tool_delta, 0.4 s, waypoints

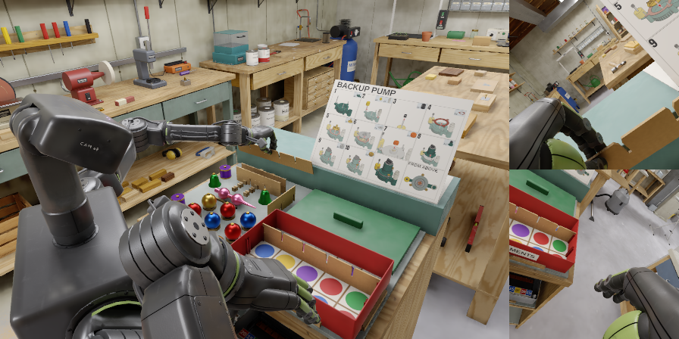R -3 406 305, 0 100 0, 87 0 49, 96, tips 15 -12 123, 21 106 124, 4 106 125, -13 107 122, -28 104 102. L 43 537 1111, 31 88 37, -56 48 -68, 0, tips 15 -40 124, 23 -53 125, 7 -53 124, -9 -40 60, -21 -40 55. Base. Camera 1531, -1 48 87, 100 3 0

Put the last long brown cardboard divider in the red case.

R500500500500500500500 L558536444492499500500t502485494i499507497m499506497r500499498l500499498 B500500500
